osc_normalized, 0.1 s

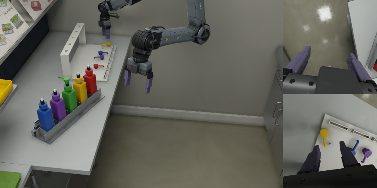R 39 -603 107, 2 4 -100, 6 100 4, 48. L 343 352 359, 16 7 -99, 42 -91 0, 94. Base. Camera 931 1352 1183, -42 -69 -60, -86 51 1

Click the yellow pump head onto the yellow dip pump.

[-0.042, -0.020, -0.053, -0.009, 0.012, -0.083, -0.03, 0.000, 0.000, 0.000, 0.000, 0.000, 0.000, -1.00, 0.000, 0.000, 0.000]
